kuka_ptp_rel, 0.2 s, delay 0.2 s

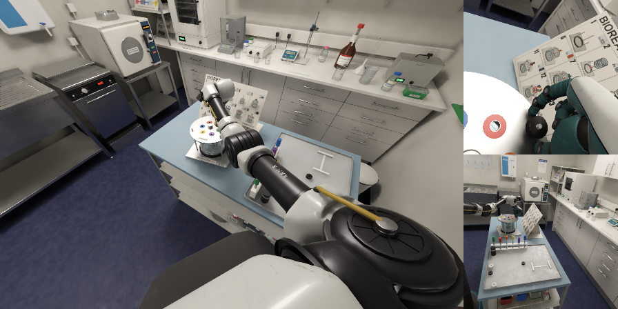R joints 63 2 36 -1 -63 4, 726 -258 180, -1 1 -100, 100 -8 -1, 12, tips 1 29 124, 29 67 125, 6 44 69, -10 42 62, -22 41 56. Torso joints 449. Base. Head -25 50. Camera 64 -36 688, 58 -27 -77, -42 -91 0

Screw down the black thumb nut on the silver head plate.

GRIP(0.0)
SET_thumb({thumb_x 5.7, thumb_y 5.3, thumb_z -0.4})
SET_index({index_x -4.9, index_y -5.7, index_z -1.5})
